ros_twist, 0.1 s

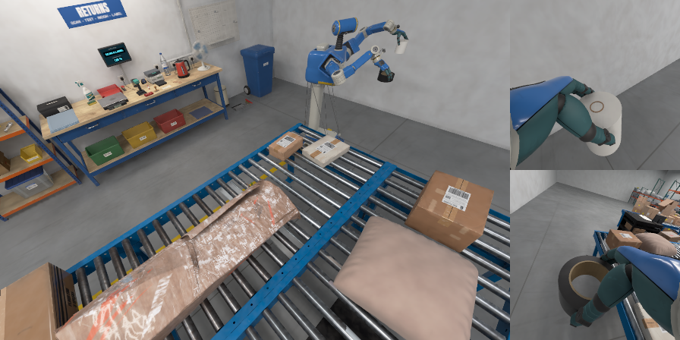R 560 -244 1247, 29 31 -91, 74 -67 0, 96, tips 15 -14 121, 21 111 120, 4 107 125. L 521 418 1322, 51 -15 -85, -40 -91 -8, 88, tips 15 0 125, 22 -108 123, 4 -98 126. Base. Camera 850 -2274 2012, -49 53 -69, 79 60 -10

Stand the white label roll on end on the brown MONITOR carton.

right_twist: {linear: {x: -0.003, y: -0.006, z: 0.000}, angular: {x: 0.00, y: 0.00, z: 0.00}}
right_gripper: {position: 0.094}
right_thumb: {thumb_x: 0.000, thumb_y: 0.000, thumb_z: 0.000}
right_index: {index_x: 0.000, index_y: 0.000, index_z: 0.000}
right_middle: {middle_x: 0.000, middle_y: 0.000, middle_z: 0.000}
left_twist: {linear: {x: -0.006, y: -0.004, z: 0.002}, angular: {x: 0.00, y: 0.00, z: 0.00}}
left_gripper: {position: 0.073}
left_thumb: {thumb_x: 0.000, thumb_y: 0.000, thumb_z: 0.000}
left_index: {index_x: 0.000, index_y: 0.000, index_z: 0.000}
left_middle: {middle_x: 0.000, middle_y: 0.000, middle_z: 0.000}
cmd_vel: {linear: {x: 0.161, y: 0.022}, angular: {z: -0.14}}
